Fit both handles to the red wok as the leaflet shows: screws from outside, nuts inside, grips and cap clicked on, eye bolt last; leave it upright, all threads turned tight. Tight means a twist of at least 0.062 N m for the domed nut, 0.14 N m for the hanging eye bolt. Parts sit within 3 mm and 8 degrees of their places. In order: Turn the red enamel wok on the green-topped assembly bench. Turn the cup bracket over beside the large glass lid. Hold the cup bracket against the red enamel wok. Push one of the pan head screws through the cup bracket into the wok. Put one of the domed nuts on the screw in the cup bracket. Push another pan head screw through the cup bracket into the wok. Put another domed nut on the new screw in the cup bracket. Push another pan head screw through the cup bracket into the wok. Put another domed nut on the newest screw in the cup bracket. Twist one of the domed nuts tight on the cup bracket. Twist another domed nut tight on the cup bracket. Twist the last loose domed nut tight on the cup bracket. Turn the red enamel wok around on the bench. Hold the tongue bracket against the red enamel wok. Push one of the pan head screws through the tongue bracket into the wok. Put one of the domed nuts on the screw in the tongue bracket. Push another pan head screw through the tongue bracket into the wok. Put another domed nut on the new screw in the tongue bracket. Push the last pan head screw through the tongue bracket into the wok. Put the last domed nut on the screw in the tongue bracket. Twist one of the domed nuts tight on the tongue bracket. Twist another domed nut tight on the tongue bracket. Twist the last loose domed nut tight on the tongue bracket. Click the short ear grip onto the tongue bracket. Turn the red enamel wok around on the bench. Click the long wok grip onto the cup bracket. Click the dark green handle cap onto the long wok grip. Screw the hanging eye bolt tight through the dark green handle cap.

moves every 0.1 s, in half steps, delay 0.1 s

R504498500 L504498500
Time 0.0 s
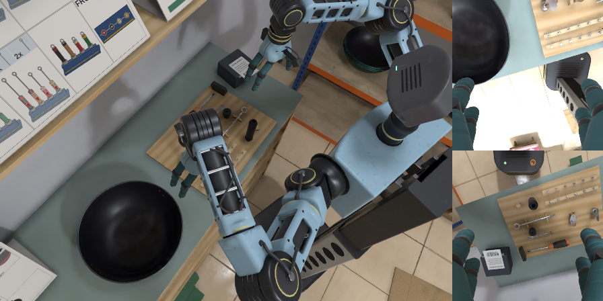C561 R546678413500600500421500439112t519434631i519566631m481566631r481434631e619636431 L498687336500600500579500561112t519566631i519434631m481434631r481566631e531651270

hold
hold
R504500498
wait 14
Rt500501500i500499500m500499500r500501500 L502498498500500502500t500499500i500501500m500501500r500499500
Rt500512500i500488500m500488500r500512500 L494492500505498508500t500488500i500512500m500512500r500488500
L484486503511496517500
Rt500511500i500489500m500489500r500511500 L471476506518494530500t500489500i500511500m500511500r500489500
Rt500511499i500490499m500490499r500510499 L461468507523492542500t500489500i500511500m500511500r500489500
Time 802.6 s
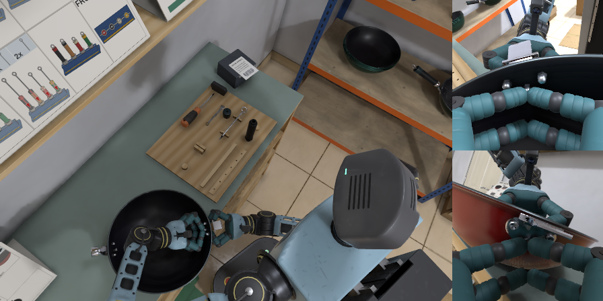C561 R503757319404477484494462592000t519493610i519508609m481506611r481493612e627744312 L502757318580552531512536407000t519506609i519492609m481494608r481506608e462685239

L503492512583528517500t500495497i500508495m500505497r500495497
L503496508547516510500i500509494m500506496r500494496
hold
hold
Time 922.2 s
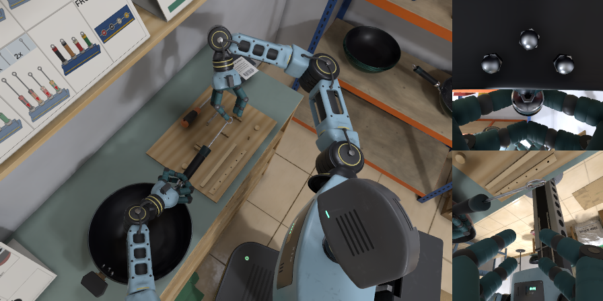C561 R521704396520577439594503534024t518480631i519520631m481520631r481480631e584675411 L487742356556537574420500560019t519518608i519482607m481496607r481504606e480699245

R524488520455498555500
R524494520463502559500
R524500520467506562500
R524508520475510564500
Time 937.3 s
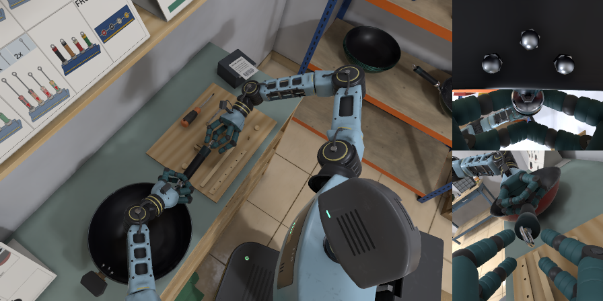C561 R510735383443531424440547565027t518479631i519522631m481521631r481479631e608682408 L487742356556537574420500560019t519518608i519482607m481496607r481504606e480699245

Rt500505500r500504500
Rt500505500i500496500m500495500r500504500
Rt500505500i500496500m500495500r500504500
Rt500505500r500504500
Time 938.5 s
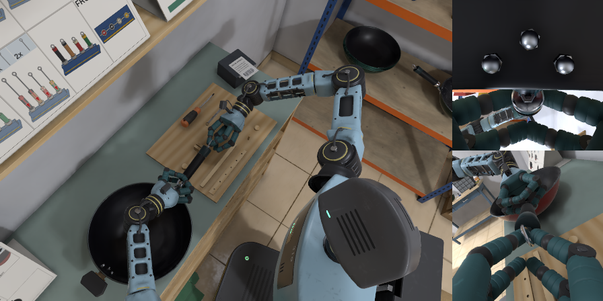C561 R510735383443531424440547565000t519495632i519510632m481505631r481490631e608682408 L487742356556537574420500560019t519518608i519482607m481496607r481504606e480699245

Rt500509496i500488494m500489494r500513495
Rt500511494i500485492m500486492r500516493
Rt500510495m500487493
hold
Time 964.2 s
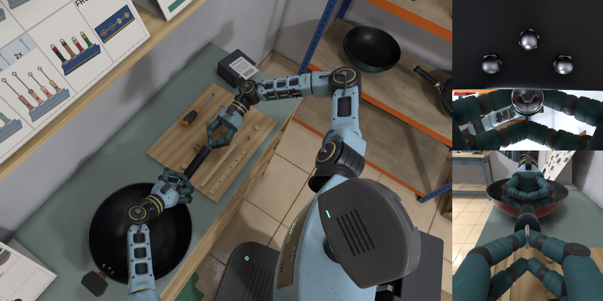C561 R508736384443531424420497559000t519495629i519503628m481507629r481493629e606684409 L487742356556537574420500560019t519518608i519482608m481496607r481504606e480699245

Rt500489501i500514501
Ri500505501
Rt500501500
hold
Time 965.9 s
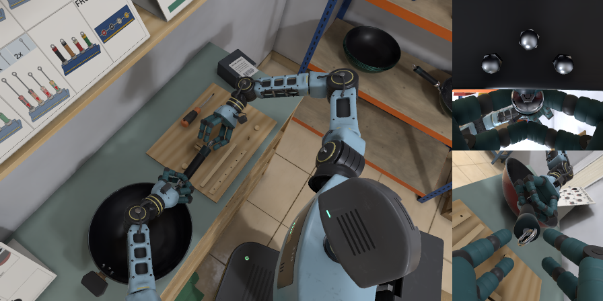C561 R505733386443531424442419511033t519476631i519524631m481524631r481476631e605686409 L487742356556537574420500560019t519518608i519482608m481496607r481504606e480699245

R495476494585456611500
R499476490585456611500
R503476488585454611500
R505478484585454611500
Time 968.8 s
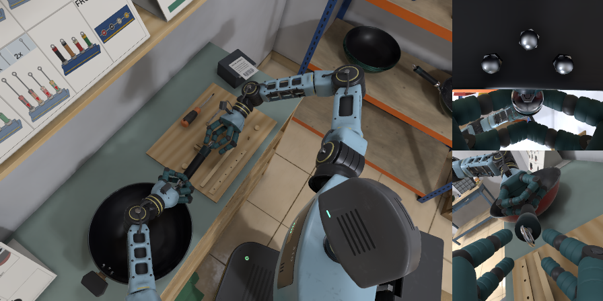C561 R510735383442530424440547565029t519477631i519522631m481523631r481477631e608682409 L487742356556537574420500560019t519518608i519482608m481496607r481504606e480699245

Rt500504500i500494500m500495500r500504500
Rt500504500i500494500m500495500r500504500
Rt500504500i500494500m500495500r500504500
Rt500504500i500494500m500495500r500504500
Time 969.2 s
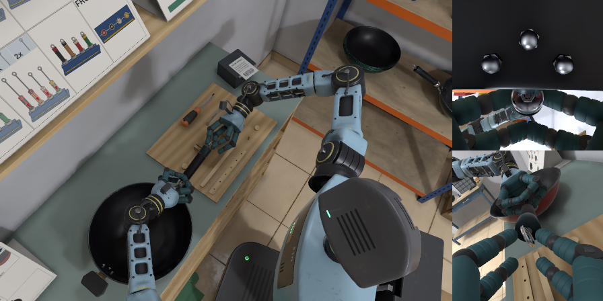C561 R510735383442531424440547565017t519482631i519515631m481517631r481482631e608682409 L487742356556537574420500560019t519518608i519482608m481496607r481504606e480699245

Rt500504500i500494500m500495500r500504500
Rt500504500i500494500m500495500r500504500
Rt500504500i500494500m500495500r500504500
Rt500504500i500495499m500495500r500504500
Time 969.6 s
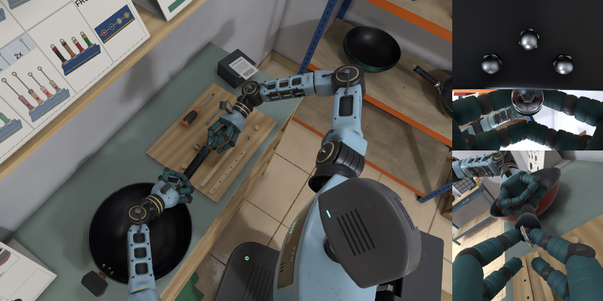C561 R510735383442531424440547565006t519487631i519509632m481511631r481486631e608682409 L487742356556537574420500560019t519518608i519482608m481496607r481504606e480699245

Rt500504500m500495500r500504500
Rt500504500m500495500r500504500
Rt500504500r500504500
Rt500505500i500498500r500504500
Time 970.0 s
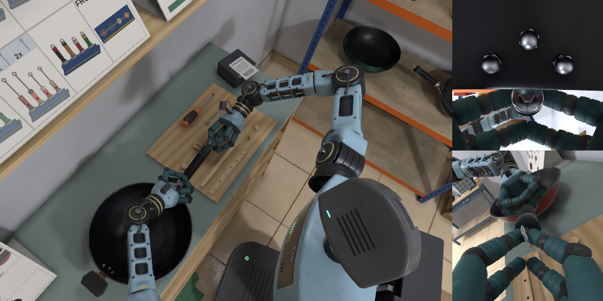C561 R510735383442531424440547565000t519491631i519506631m481506631r481491631e608682409 L487742356556537574420500560019t519518608i519482608m481496607r481504606e480699245

Rt500501499i500498499m500498499r500501499
Rt500507497i500488495m500488495r500511496
Rt500512493i500479489m500480489r500519490
Rt500513494
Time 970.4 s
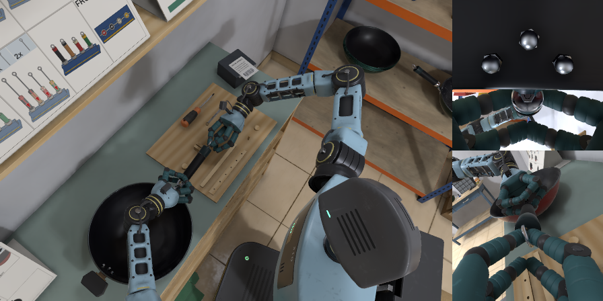C561 R510735383442531424440547565000t519494630i519505631m481504631r481492631e608682409 L487742356556537574420500560019t519518608i519482608m481496607r481504606e480699245

Rt500507497i500487493m500485492r500514493
R502498498t500507496i500486492m500482490r500517491
Rt500506497i500487493m500484491r500516492
Rt500508496i500484491m500481489r500519490
Rt500510495i500481489m500478487r500522488
Rt500512494i500479487m500476485r500524486
Rt500507497i500487493m500483491r500516492
Rt500506497i500489494m500486492r500514493
hold
R502496496496500496500 Lt500483487i500525473
R504494494478510470500
R509490491457522442500
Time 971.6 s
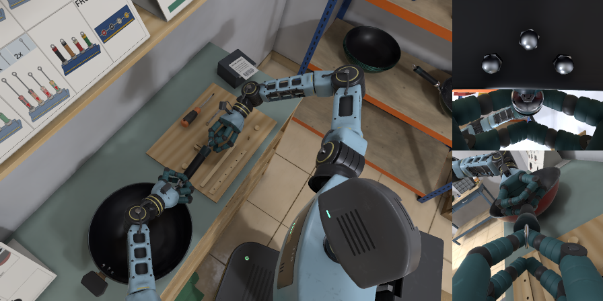C561 R510735383442531424441548565000t519497629i519501630m481504631r481493631e608682409 L487742356556537574420500560019t519518608i519482608m481496607r481504606e480699245

R509486487438532421500i500487493m500484492r500516493
R509482487431538410500t500509495i500484490m500481489r500519490
R507480487429538406500t500511494i500481488m500478487r500521488
R503480488431538410500t500512493i500479486m500475484r500524485
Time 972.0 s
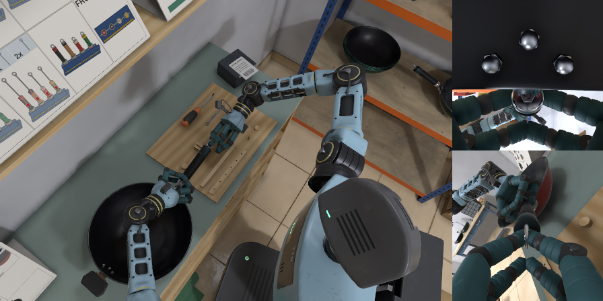C561 R511734382443531424467576556000t519497629i519501630m481504631r481493631e608680408 L487742356556537574420500560019t519518608i519482608m481496607r481504606e480699245

R503484492449528434500t500514492i500476484m500473482r500527483
Rt500516491i500473481m500471480r500529481
hold
hold
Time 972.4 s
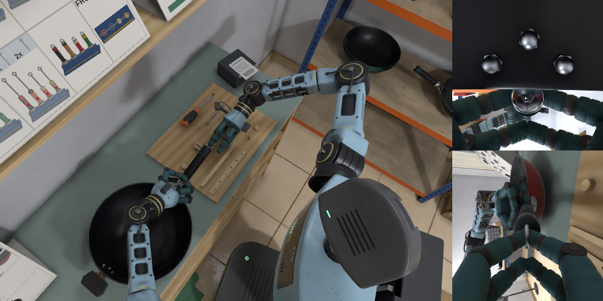C561 R511731380443531424517595526000t519497629i519501630m481503631r481493631e609678408 L487742356556537574420500560019t519518608i519482608m481496607r481504606e480699245

hold
hold
R500490496473514466500
R496484496445528431500
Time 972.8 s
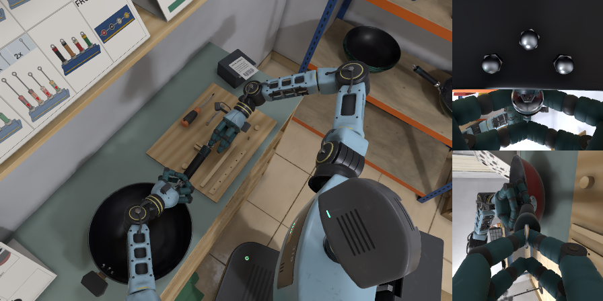C561 R511731380443531424519595525000t519498629i519501630m481503631r481493631e609678408 L487742356556537574420500560019t519518608i519482608m481496607r481504606e480699245

R492478497424540402500
R490478499420542397500
R492484499440532423500
R496490500466520455500
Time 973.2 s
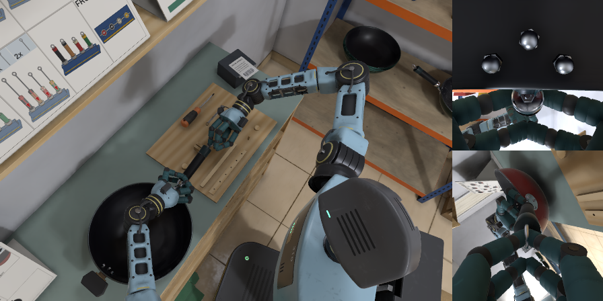C561 R510728380443531424564575483000t519497629i519502630m481503631r481493631e609677408 L487742356556537574420500560019t519518608i519482608m481496607r481504606e480699245

hold
hold
hold
hold
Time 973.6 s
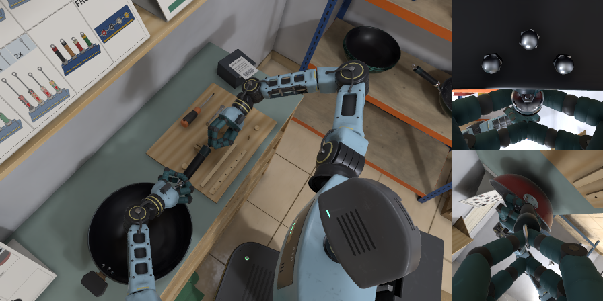C561 R509728380443531424572564472000t518497629i519502631m481503631r481493631e609677408 L487742356556537574420500560019t519518608i519482608m481496607r481504606e480699245

R496494500473514466500
R490490503446528429500
R485490507424542402500
R483492509420544395500
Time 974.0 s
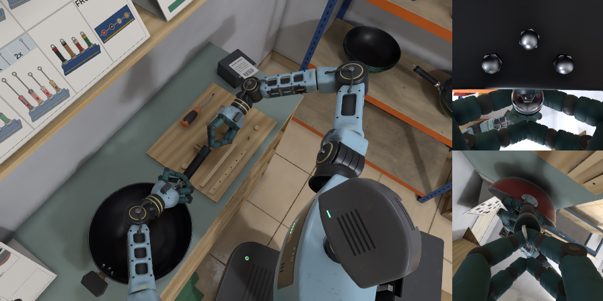C561 R508727381443531424580542457000t518497630i519503631m481503631r481493631e608678408 L487742356556537574420500560019t519518608i519482608m481496607r481504606e480699245

R488494505440534423500
R492496501466520455500
hold
hold
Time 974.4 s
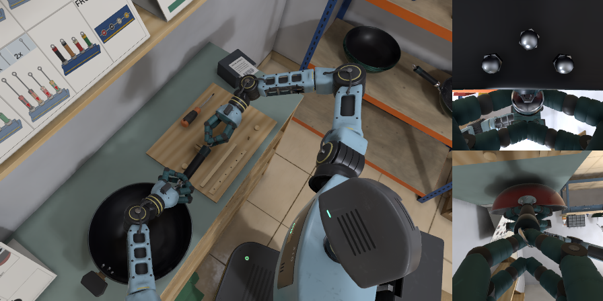C561 R507727382443532424579494438000t515496630i519504632m481503631r481493631e608680409 L487742356556538574420500560019t519518608i519482608m481496607r481504606e480699245

hold
hold
R504498494518490528500t502515491i500474482m500475483r500525484
R509498491540478555500t502502496i500491492m500492493r500510493
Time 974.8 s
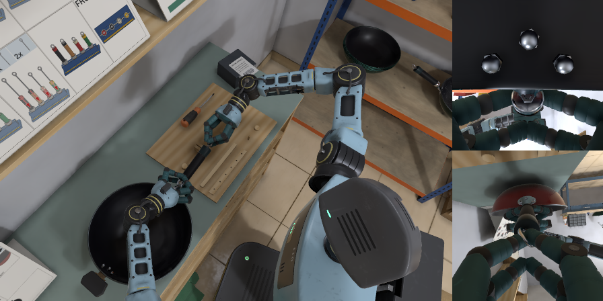C561 R506727382443532424578491438000t515496630i519504631m481503631r481493631e607681409 L487742356556538574420500560019t519518608i519482608m481496607r481504606e480699245

R513500487558470579500t502486500i500512498m500513499r500490499
R515502487561468583500t502480502i500521501m500520501r500483501
R515502491545476564500t502480503i500524502
R510500495527486536500t502490501i500516501
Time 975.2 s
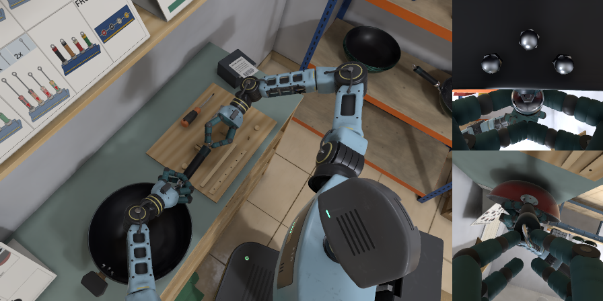C561 R508727381443531424581533452009t517485630i519511630m481512630r481487630e608679408 L487742356556537574420500560019t519518608i519482608m481496607r481504606e480699245

R504500496t501497500i500506500m500506500
hold
Rt500501500i500499500
R502498498
R506496502i500499500
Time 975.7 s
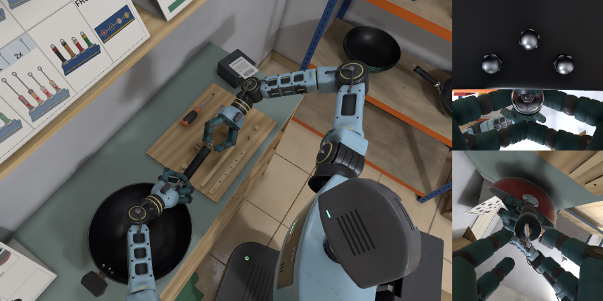C561 R509727381443531424577551462033t518475631i519525631m481524631r481477631e609678408 L487742356556537574420500560019t519518608i519482608m481496607r481504606e480699245

R511492509
R520488520
R528486530
R535480539
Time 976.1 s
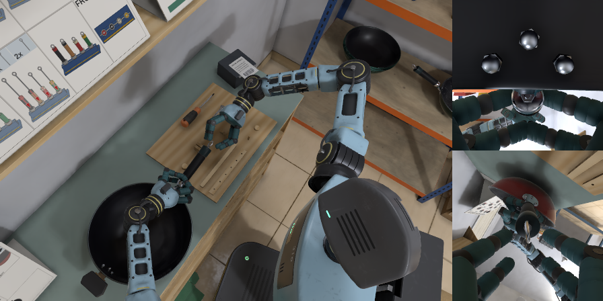C561 R510726383442531424577551462032t518476631i519524631m481524631r481476631e609676408 L487742356556537574420500560019t519518608i519482608m481496607r481504606e480699245

R540478547
R544476552
R544476552
R533482537
